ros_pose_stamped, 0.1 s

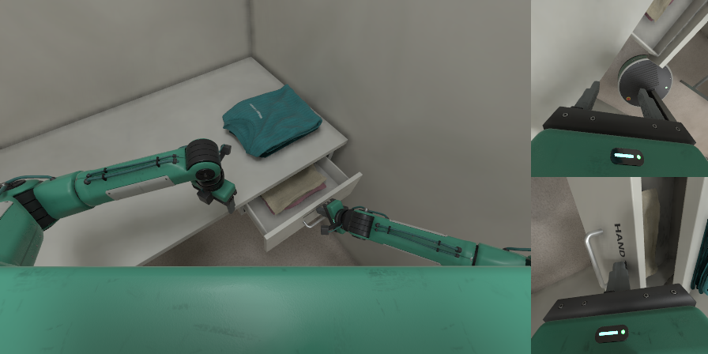R 486 -211 759, 55 38 -74, 61 42 67, 0. L 422 133 960, 0 0 -100, -50 -86 0, 72. Base. Head 0 57. Camera 122 -1 1566, 54 0 -84, 0 -100 0
right_pose: {position: {x: 0.4865, y: -0.2112, z: 0.7594}, orientation: {x: 0.434, y: 0.826, z: 0.318, w: 0.166}}
right_gripper: {position: 0.0000}
left_pose: {position: {x: 0.4215, y: 0.1332, z: 0.9601}, orientation: {x: 0.965, y: -0.261, z: -0.001, w: 0.001}}
left_gripper: {position: 0.0724}
base: {forward: 0.0000, left: 0.0000, turn_left: 0.000}
head: {pan: -0.001, tilt: 0.998}

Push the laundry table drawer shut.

right_pose: {position: {x: 0.5111, y: -0.1919, z: 0.7551}, orientation: {x: 0.432, y: 0.821, z: 0.331, w: 0.172}}
left_pose: {position: {x: 0.4221, y: 0.1331, z: 0.9600}, orientation: {x: 0.965, y: -0.261, z: -0.001, w: 0.002}}
head: {pan: -0.001, tilt: 0.996}
